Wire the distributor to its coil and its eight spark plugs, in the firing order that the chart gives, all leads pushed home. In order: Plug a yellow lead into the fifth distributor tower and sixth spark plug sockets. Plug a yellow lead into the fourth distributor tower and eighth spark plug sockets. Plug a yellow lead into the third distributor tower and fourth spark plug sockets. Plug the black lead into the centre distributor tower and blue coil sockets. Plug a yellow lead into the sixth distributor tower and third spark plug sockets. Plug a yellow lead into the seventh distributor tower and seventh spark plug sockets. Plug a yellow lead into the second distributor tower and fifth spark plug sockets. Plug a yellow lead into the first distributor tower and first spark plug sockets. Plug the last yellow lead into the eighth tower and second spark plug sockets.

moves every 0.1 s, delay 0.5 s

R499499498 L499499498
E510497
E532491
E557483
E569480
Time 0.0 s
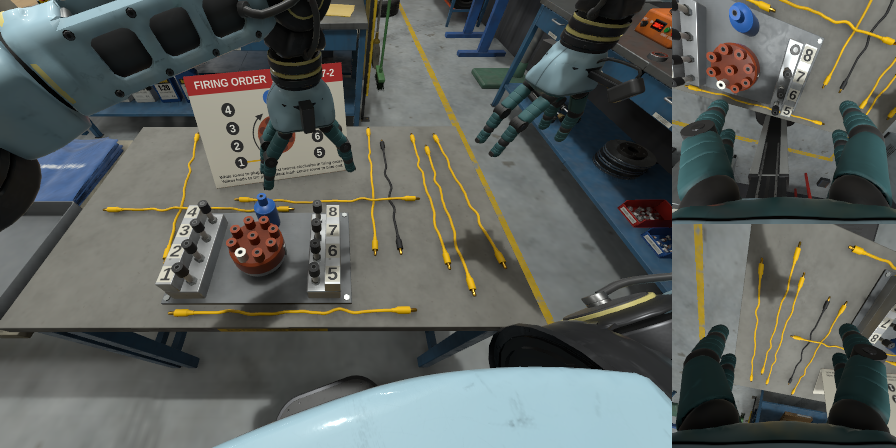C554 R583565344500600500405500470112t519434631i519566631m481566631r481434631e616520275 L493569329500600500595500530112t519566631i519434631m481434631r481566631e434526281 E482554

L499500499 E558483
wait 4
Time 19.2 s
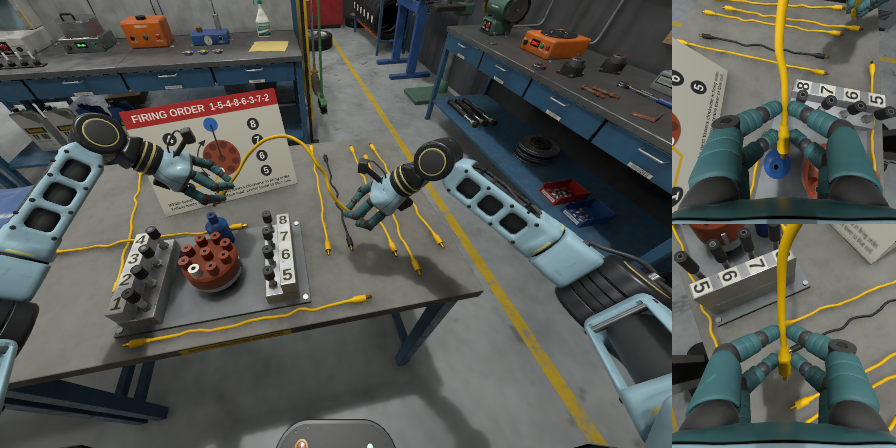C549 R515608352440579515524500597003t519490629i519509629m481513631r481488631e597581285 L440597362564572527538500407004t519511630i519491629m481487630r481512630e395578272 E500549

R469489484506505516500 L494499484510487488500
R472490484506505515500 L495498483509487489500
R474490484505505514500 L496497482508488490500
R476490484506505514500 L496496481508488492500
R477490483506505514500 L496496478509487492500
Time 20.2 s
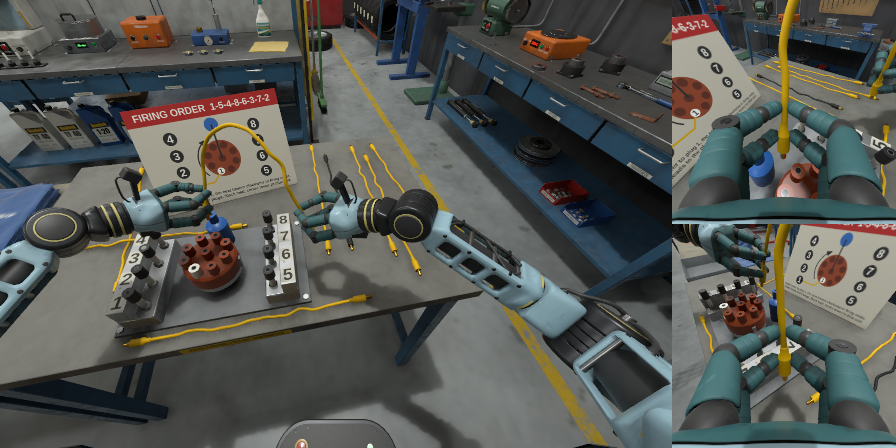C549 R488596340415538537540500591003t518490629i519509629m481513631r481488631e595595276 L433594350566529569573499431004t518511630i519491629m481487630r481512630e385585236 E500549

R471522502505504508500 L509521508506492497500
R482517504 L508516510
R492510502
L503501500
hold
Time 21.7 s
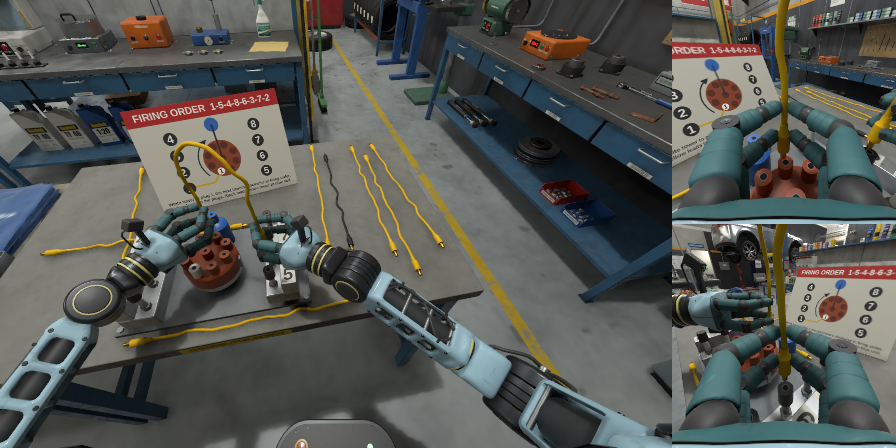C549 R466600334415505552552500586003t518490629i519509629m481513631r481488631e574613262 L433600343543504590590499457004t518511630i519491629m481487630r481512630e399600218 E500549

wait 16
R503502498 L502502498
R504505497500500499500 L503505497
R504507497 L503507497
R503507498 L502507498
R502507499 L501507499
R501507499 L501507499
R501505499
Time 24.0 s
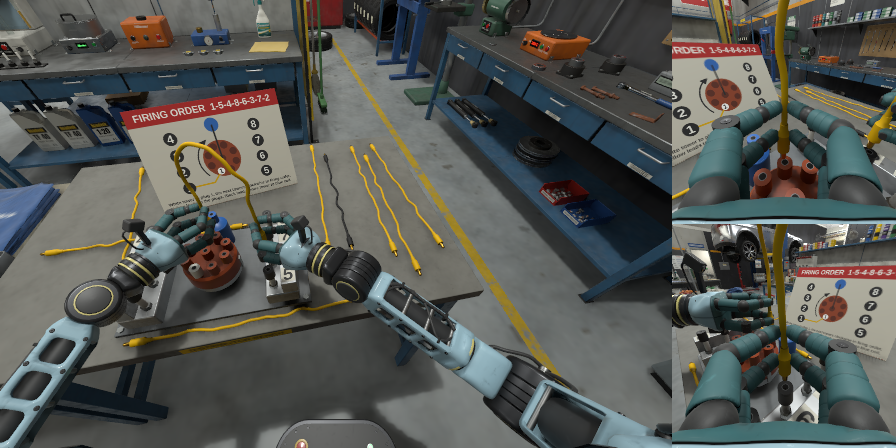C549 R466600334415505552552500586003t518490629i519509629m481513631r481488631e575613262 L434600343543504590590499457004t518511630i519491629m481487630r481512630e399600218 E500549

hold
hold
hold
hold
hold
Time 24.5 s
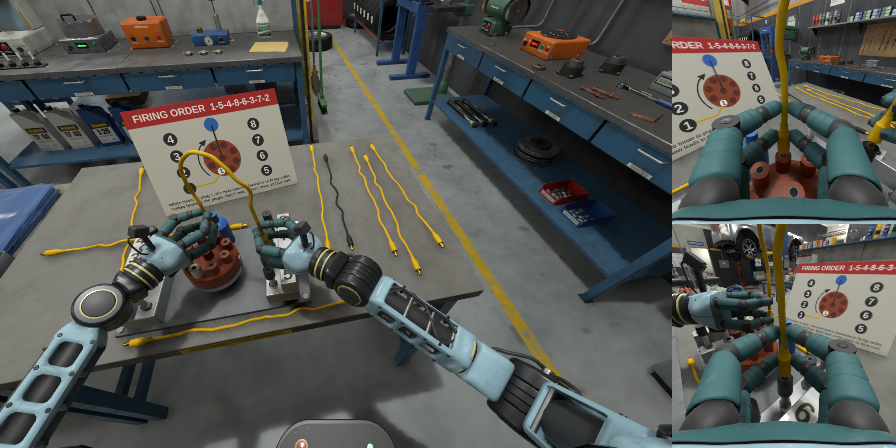C549 R467603334415506552552500586003t518490629i519509629m481513631r481488631e576613262 L434603343543504590590499457004t519511630i519491629m481487630r481512630e403603217 E500549

R501505499 L501505499
R501509499 L501509499500499500500
R501512499500500500500 L501512500
R501511499 L501512500
R500512500 L501512500
R500513501 L500512501
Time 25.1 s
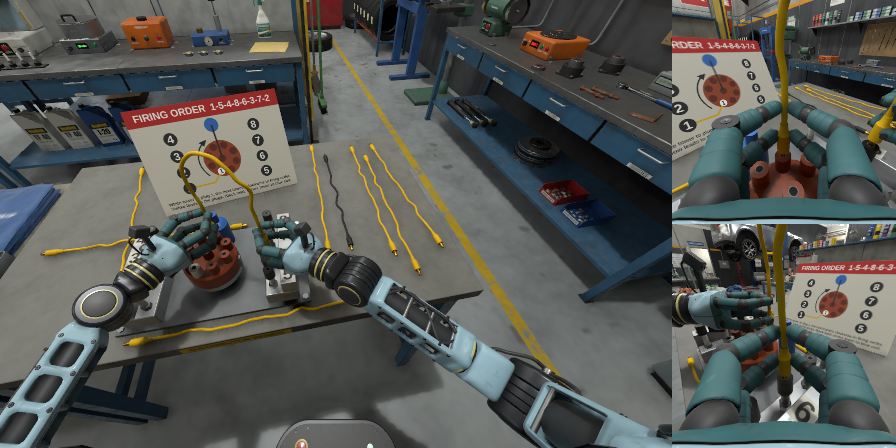C549 R467604334415506552552500586003t518490629i519509629m481513631r481488631e576613262 L434603343543504590590499457004t519511630i519491629m481487630r481512630e403603218 E500549

R500513501t500518491i500473484 L500510501
L500509501m500531482r500470482
R500508501r500531481 L500506501
R500505501i500474484 L500503501
R500502501m500468481 L500500501
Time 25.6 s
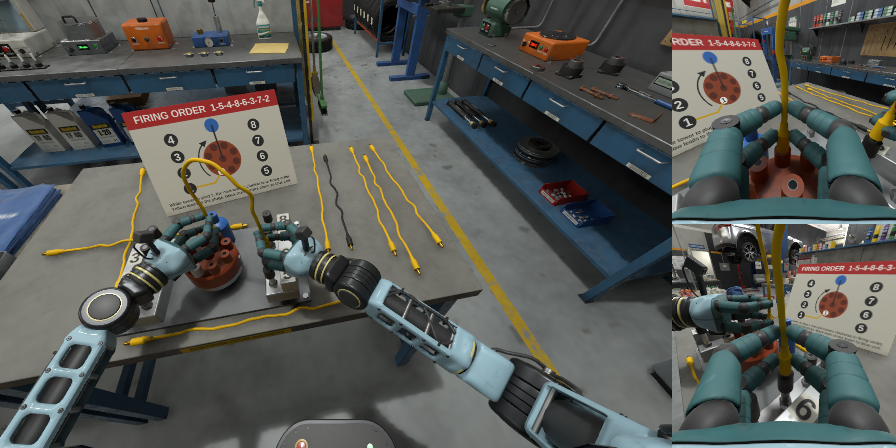C549 R467606334415504552552499585003t518490629i519509629m481513631r481488630e576613263 L434606344542503591591500458004t519511630i519491629m481487631r481512630e407606218 E500549

R500500500 L500498501
L501498501
hold
hold
hold
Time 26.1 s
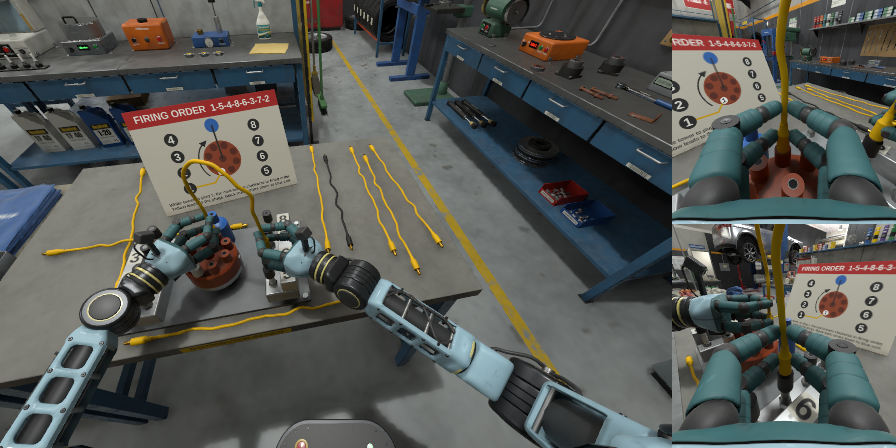C549 R467606335415504552552499585003t518490629i519509629m481513631r481488630e576613263 L433606344542503591591500458004t519511630i519491629m481487631r481512630e407606218 E500549

L501500500
hold
L501501500
hold
hold
hold
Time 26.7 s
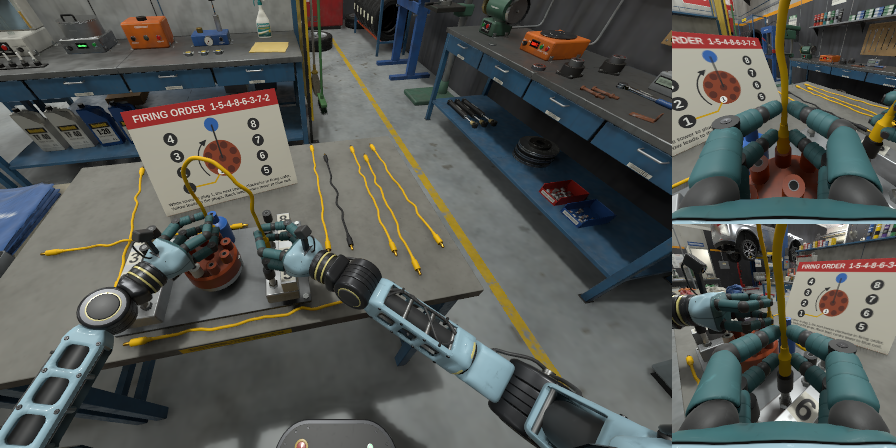C549 R467605334415505552552500585003t518490629i519509629m481513631r481488631e576613262 L434606343542504591591499458004t519511630i519491629m481487631r481512630e405604217 E500549

R501495499
R501490499
R501484499
R501482499
R501488499
hold
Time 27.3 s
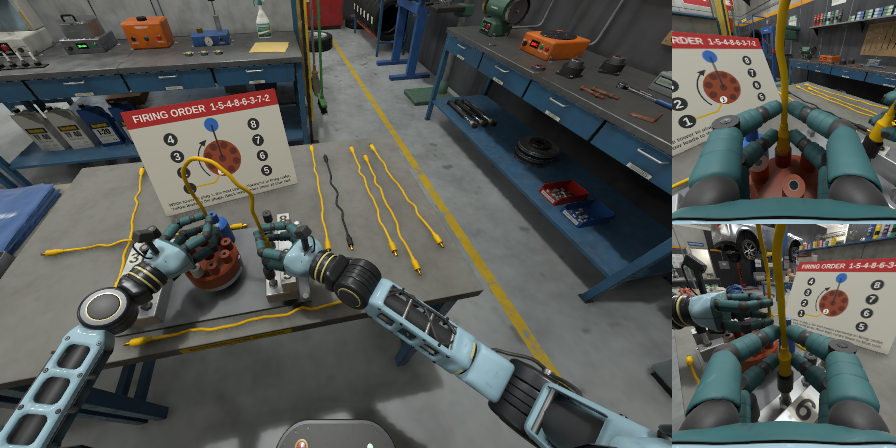C549 R467606334415505552552500585003t518490629i519509629m481513631r481488631e576613262 L434606343542504591591499458004t519511630i519491629m481487631r481512630e406605217 E500549

hold
hold
Lt500482491i500527484
hold
R501501500
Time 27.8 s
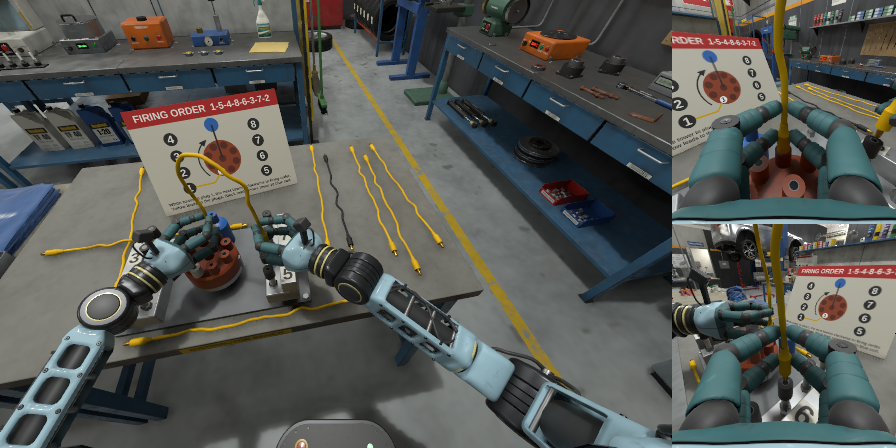C549 R467601334415506552552500585003t518490629i519509629m481513631r481488631e575613262 L434606343542504591591499458004t519511630i519491629m481487631r481512630e406605217 E500549

hold
Lr500470483
hold
Lm500530483
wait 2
R500502500 Lr500471483
R500504500499500500500
R500506500 Li500526484
R500506500
R501507500
R501507500
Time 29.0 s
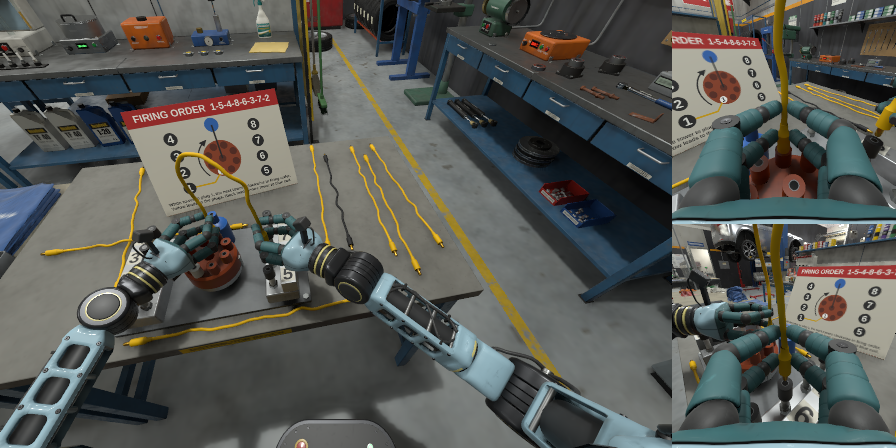C549 R467600334415506552552500585003t518490629i519509629m481513631r481488631e575613262 L434606343542504591591499458004t519511630i519491630m481487631r481512631e406605217 E500549

R501505500
hold
hold
hold
R501506500
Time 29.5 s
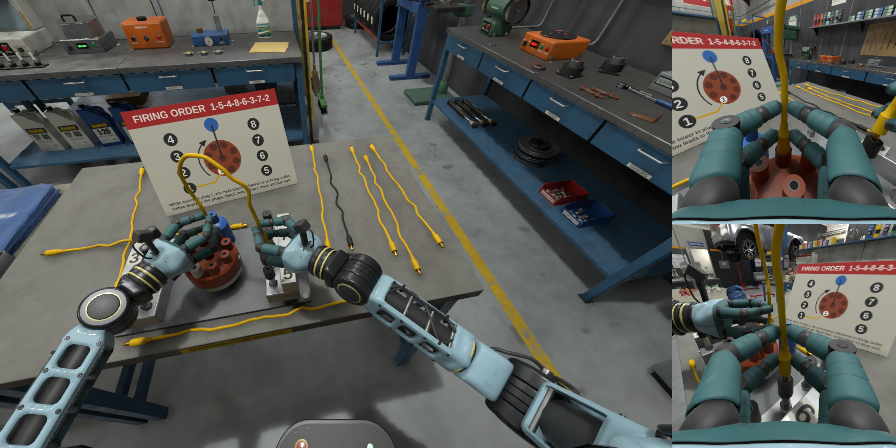C549 R467603334415506552552501586003t518490629i519509629m481513631r481488631e575613262 L434606343542504591591499458004t519511630i519491630m481487631r481512631e406605217 E500549

R501509499500500501500
R501513499
R501512500
R501514500
R500514500
hold
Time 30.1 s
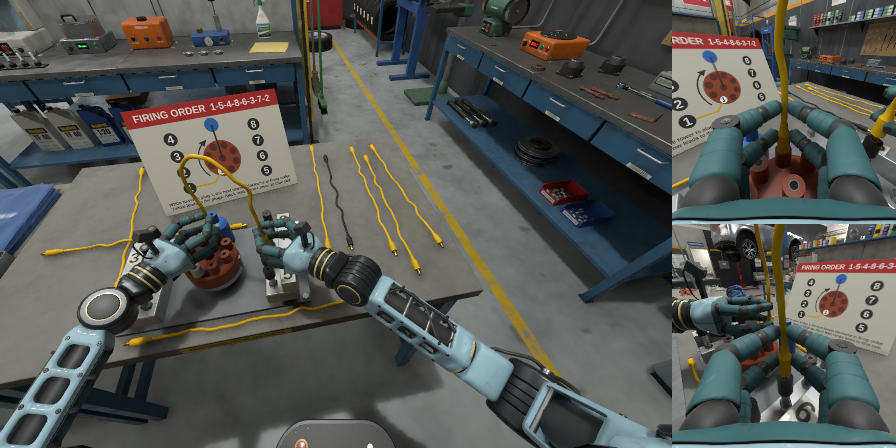C549 R467604334415506552552501585003t518490629i519509629m481513631r481488631e575613262 L434606343542504591591499458004t519511630i519491630m481487631r481512631e406605217 E500549

hold
R500506500
R501503500
R501500500
R501498500
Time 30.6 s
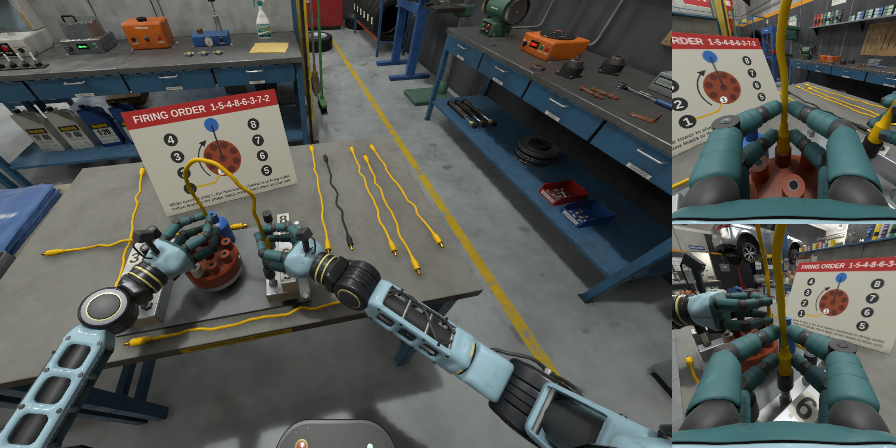C549 R467607334415504552552501585003t518490629i519509629m481513631r481488630e576613262 L434606344542504591591499458004t519511630i519491630m481487631r481512631e406605218 E500549

R500498500
hold
hold
Rt500517492i500474485r500531482 Lt500483491m500529483
Rt500512495i500482490m500476488r500523488 Lt500488494i500519490m500522489r500478489
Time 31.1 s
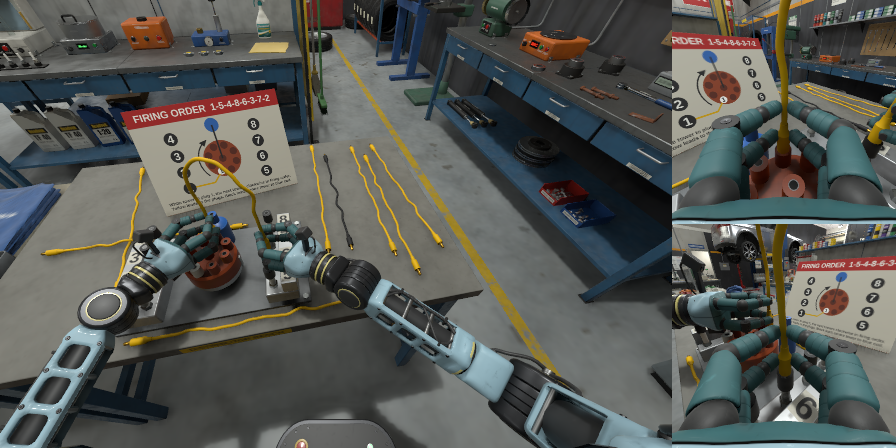C549 R467607334415505552552501585003t518490629i519509629m481513631r481488631e576613262 L434606343542504591591499458004t519511630i519491630m481487631r481512631e406605217 E500549

Rt500500499i500497498m500492496r500507496 Lt500499499i500504498m500507497r500493497
Rt500492502i500508502m500504500r500495500 Lt500507501i500492501m500496500r500505500
Rt500491502i500510502m500505500r500493500 Lt500508502i500490502m500494501r500506501
R501499499t500491502i500510502m500505501r500493501 Lt500509502i500489502m500494501r500506501
Rt500496501i500506501 Lt500504501i500494501m500496500
Rt500499500i500502500r500499500 Lt500501500i500498500m500498500r500501500
R502499498t500501500 L501498498i500501500
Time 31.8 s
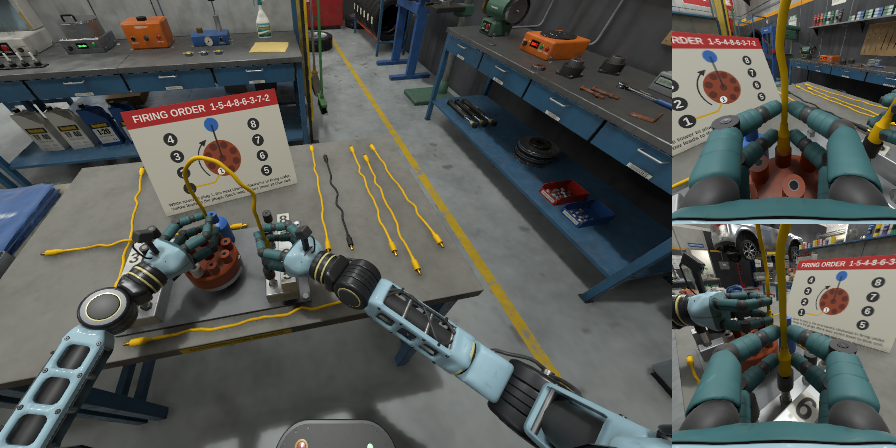C549 R467606334415505552552501585003t518490629i519510629m481514631r481488631e576613262 L434606343542504591591499458004t519511630i519490630m481487631r481513631e406605217 E500549

R504499497i500499500m500500499r500501500 L499498495t500499500i500501500m500501500
R509498495 L497498491
R517495489 L493496482
R526491484e527496491 L489492473
R535482480500499499500e537492490 L485485465499502501500
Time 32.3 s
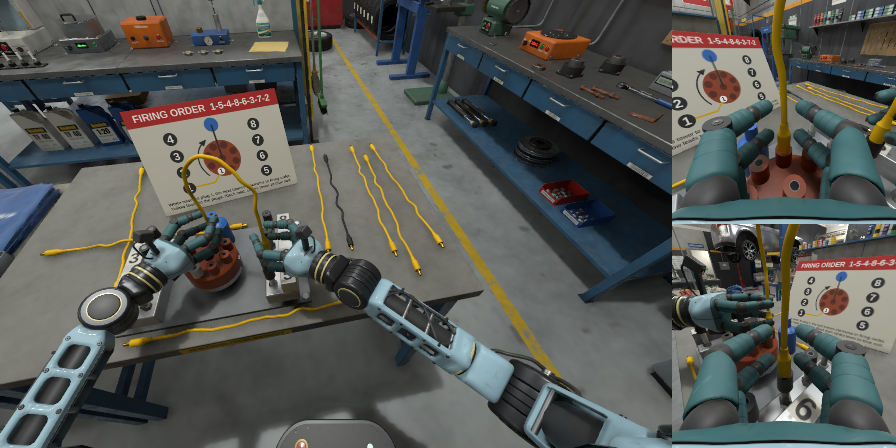C549 R467606334415505552552501585022t518481631i519519631m481519631r481481631e576613261 L434606343542504591591499458023t519519631i519481631m481481631r481519631e406605217 E500549

R541474479500498499500m500500501 L482480463498503501500
R544465483499496498500 L481479469497506502500e492480477
R543461490499495497500 L481482478496508502500
R539458499498494496500 L484488493494510503500
R534458506497493495500t500494500i500506500m500505500r500494500 L487494505493512504500t500506500i500495500m500494500r500505500
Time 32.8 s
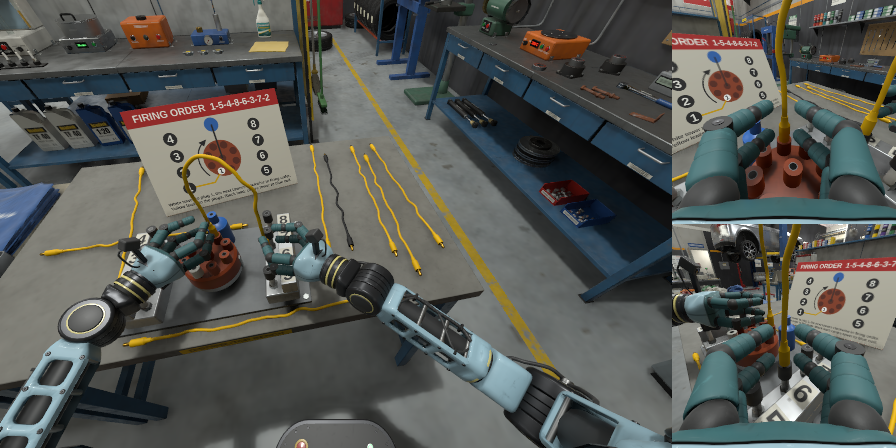C549 R472605331415506552552501585021t518482631i519519631m481519631r481481631e581613258 L431605338542504591591499458021t519518631i519481631m481482631r481519631e408604211 E500549

R528460510497493495500t500493500m500506500r500493500 L490499515493512505500t500507500i500494500m500493500r500506500
R524463512498493494500i500506500r500494500 L492502519493512505500i500494500r500506500
R522464513498493494500 L494503522493512506500
R522464512498493494500 L495504523493512506500
R525462510498493495500 L495503524492513508500
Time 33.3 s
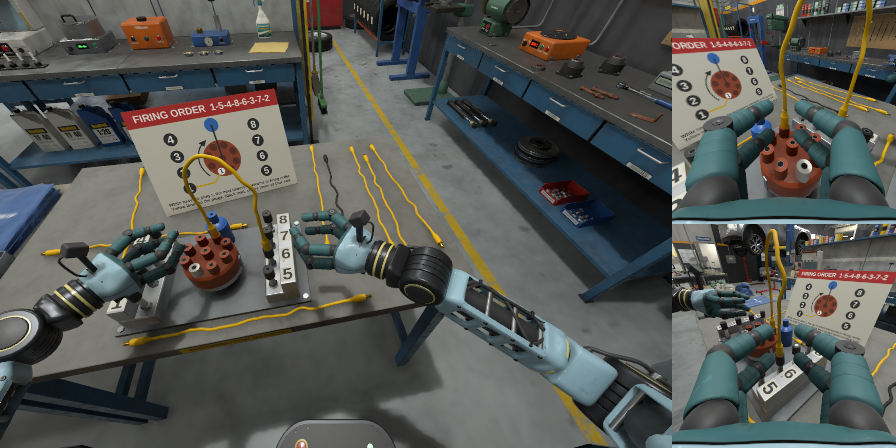C549 R491589325412511546547501588021t518482631i519519631m481519631r481482631e601602260 L422597327551512585586499448021t519519631i519481631m481482631r481519631e403596203 E500549

R527460508498493494500 L495503524492513509500
R530458505498493494500 L495502523491514510500
R531458502498494494500 L495501521491513511500
R530462499499494495500 L496500517492512511500
R528467497499495496500 L497499514493511511500
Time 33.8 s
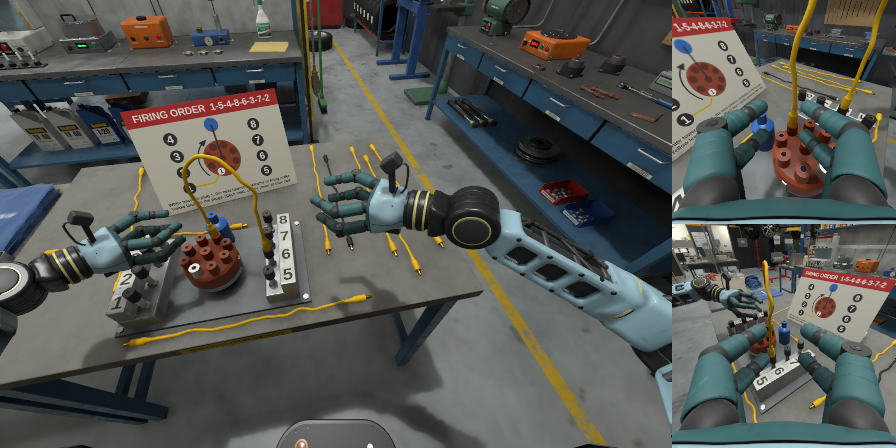C549 R502573330409521537537501593034t518475631i519525631m481525631r481475631e613582269 L420599336565525572574499433034t519525631i519475631m481475631r481525631e391590218 E500549

R526471496499495496500 L499500512493510511500
R525474496499496496500 L501500511493510511500
R522478496499496496500 L504500509494509510500
R518483496499497497500 L505499508496508509500
R512489497 L504499505497505506500
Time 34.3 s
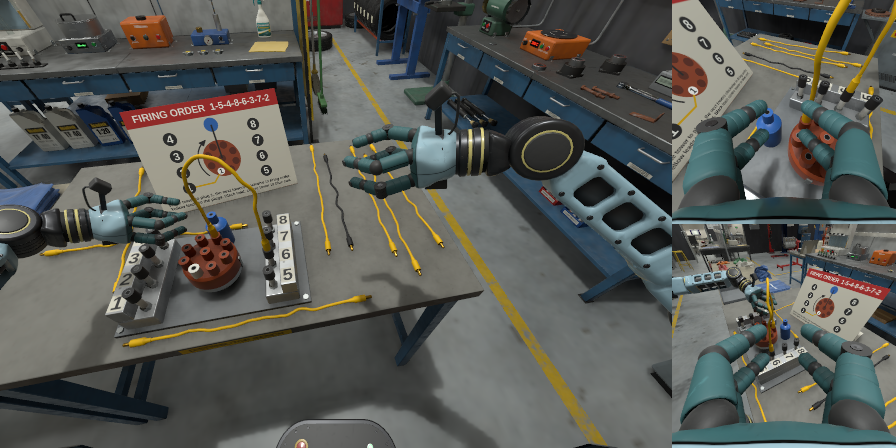C549 R514556332409530527529500596034t518475631i519525631m481525631r481475631e617572271 L418601345573543552558499419034t519525631i519475631m481475631r481525631e382579238 E500549

hold
hold
hold
hold
hold
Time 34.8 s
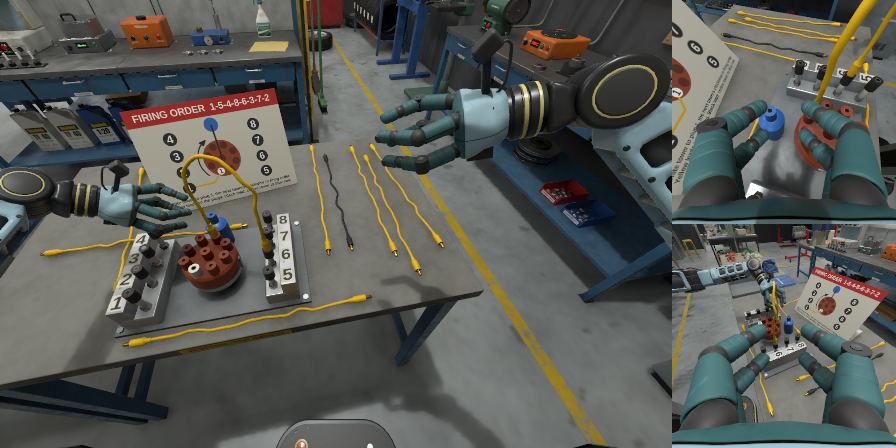C549 R524546330409535522523500597034t518475631i519525631m481525631r481475631e619567271 L419601349572558537546500411034t519525631i519475631m481475631r481525631e383576252 E500549

B502502503
B506509510
B513518521
B519528532
B525538542
B530545550
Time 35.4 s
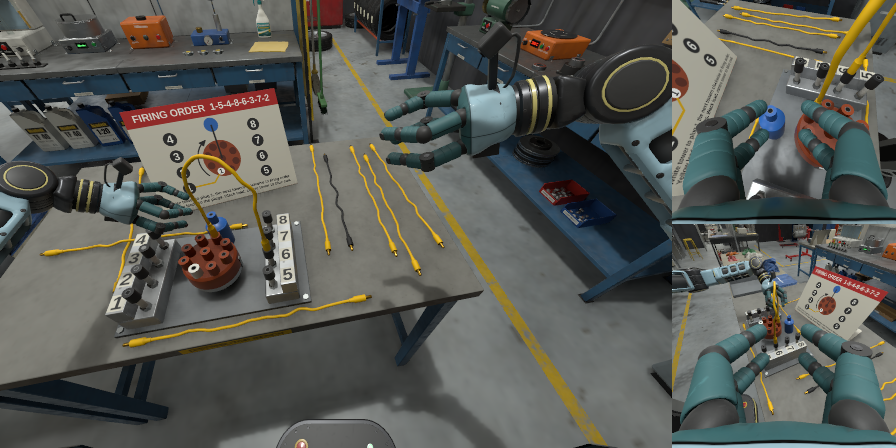C549 R525545330409535521523500597034t518475631i519525631m481525631r481475631e619566271 L419601350572560536545499411034t519525631i519475631m481475631r481525631e384576254 E500549

B533550557
B535554561
B536557563
B536556563
B534554561
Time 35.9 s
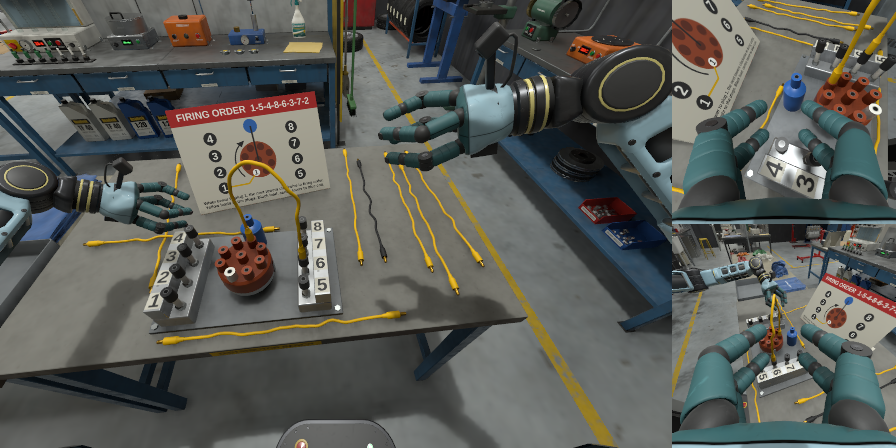C549 R524546331409535521523500597034t518475631i519525631m481525631r481475631e617566272 L418601350571560536545499411034t519525631i519475631m481475631r481525631e382576255 E500549

B532550556
B529544549
B524536541
B518527531
B512518521
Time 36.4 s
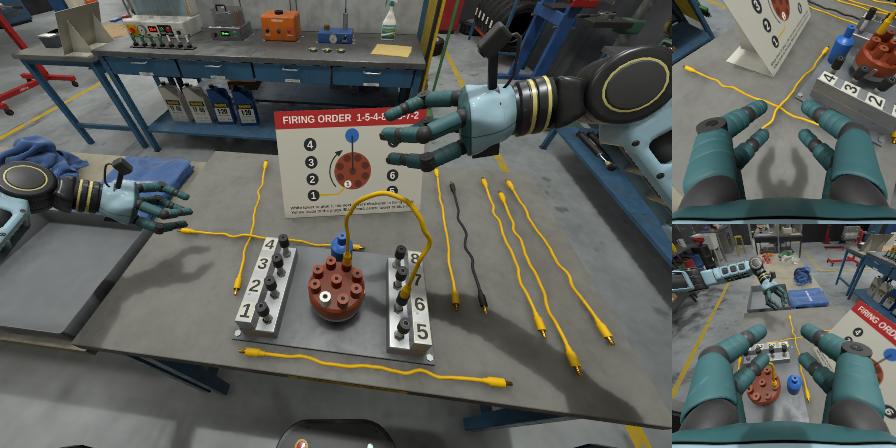C549 R525546330409536521523501597034t518475631i519525631m481525631r481475631e623566265 L419602350572560536545499411034t519525631i519475631m481475631r481525631e388576254 E500549

hold
hold
hold
hold
hold
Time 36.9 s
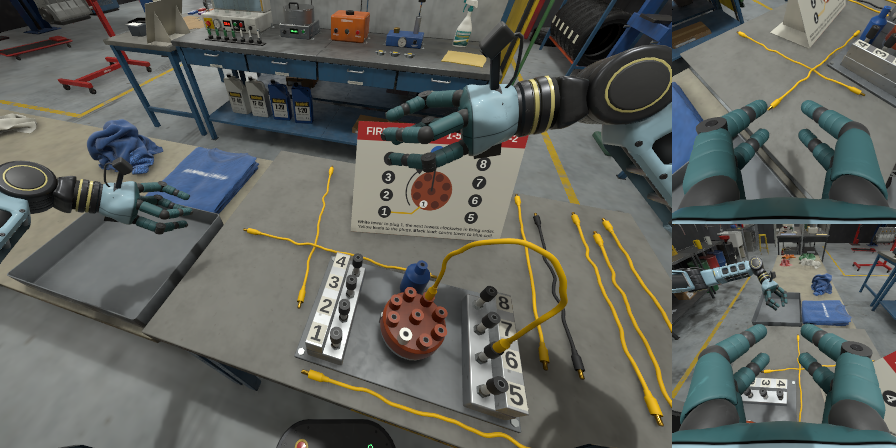C549 R525545330409536521523500597034t518475631i519525631m481525631r481475631e621566269 L420602349572560536545499411034t519525631i519475631m481475631r481525631e385576252 E500549

hold
hold
hold
hold
hold
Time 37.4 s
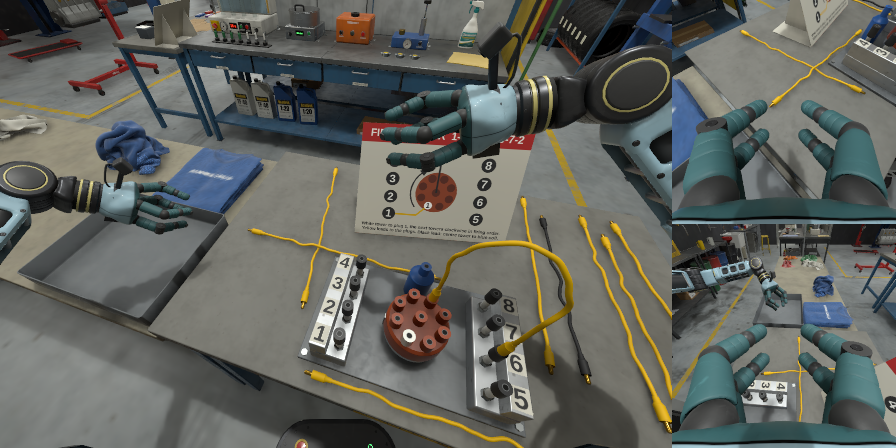C549 R525545330409535521523500597034t518475631i519525631m481525631r481475631e618566271 L419601350572560536545499411034t519525631i519475631m481475631r481525631e383576254 E500549

hold
hold
R504493495500499498500 L501500500499504503500
R509486492500498497500 L503500501497507507500
R516481491499496496500 L508502505496511511500
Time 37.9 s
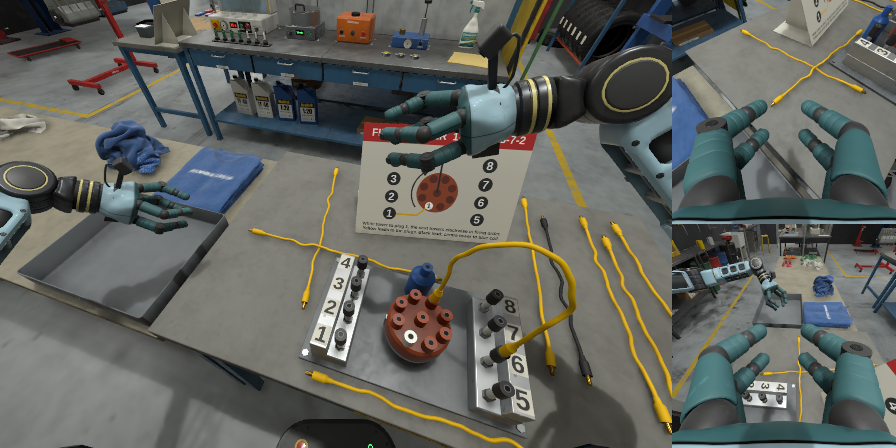C549 R525545330409535521523500597034t518475631i519525631m481525631r481475631e619566271 L419601350572560536545499411034t519525631i519475631m481475631r481525631e384576254 E500549

R521481492499495495500 L514503509495513514500
R523482493499495495500 L519505512495514516500
R524483493499495495500 L522505513495514517500
R523484492499495496500 L524505512496513517500
R522485491499495496500 L525505511497513517500
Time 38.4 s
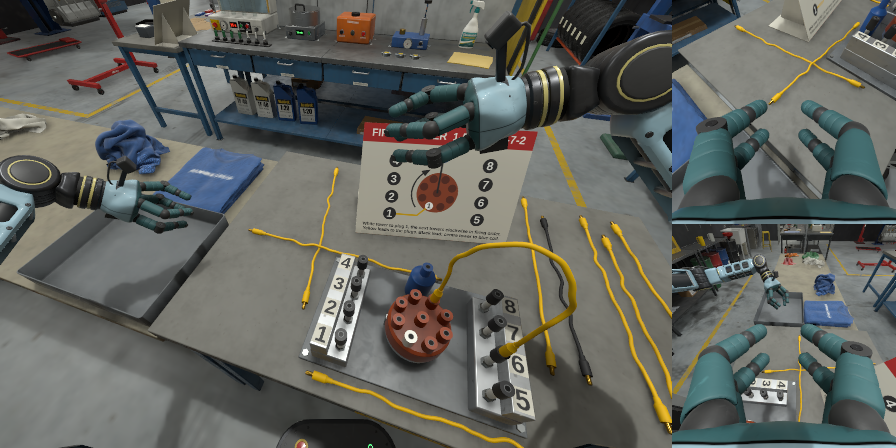C549 R527543329410538520522500598034t518475631i519525631m481525631r481475631e619565271 L419602350571564531540499409034t519525631i519475631m481475631r481525631e385576256 E500549

R521485491500496496500 L526506511498513517500
R521486491500496495500 L526506511498514517500
R521487492500496495500 L527506511499514517500
R521487491500496495500 L527507511500514518500
R520487491500496496500 L528508511501513518500
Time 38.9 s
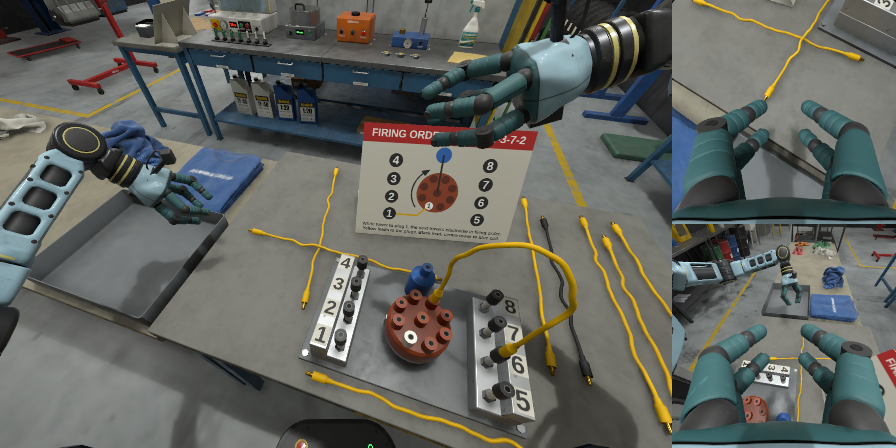C549 R536535326411544513514500599034t518475631i519525631m481525631r481475631e619561271 L427605355558581512520500402034t519525631i519475631m481475631r481525631e393576272 E500549

R520488490500496496500 L528509511501513518500
R520491490499496496500 L528512511502513517500
R520495490499496495500 L527515511503514517500
R519504490500497495500 L526524511504514517500
R517514491500497495500 L523533510504513516500
